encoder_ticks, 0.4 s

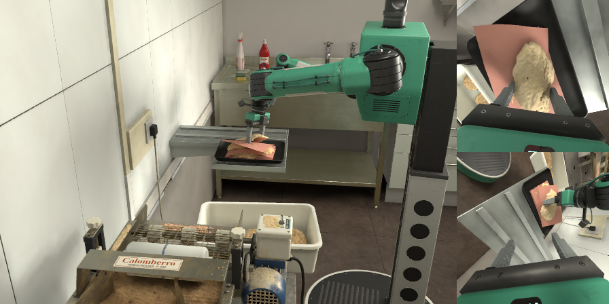R joints 19 48 -3 90 92 -93 20, 569 -407 1052, 14 69 -71, 12 70 71, 80. L joints 78 -10 -108 65 -102 78 55, 570 -150 941, 10 14 -98, -41 -89 -17, 72. Torso joints 798. Base. Camera 79 1673 1680, 29 -87 -39, -95 -31 -1
2266,2589,2017,3069,3089,991,2275,80,2938,1931,820,2784,892,2932,2669,72,798,0,0,2048

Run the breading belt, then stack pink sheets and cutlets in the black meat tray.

2266,2589,2017,3068,3089,991,2275,80,2957,1994,822,2899,831,2876,2785,71,798,0,0,2048
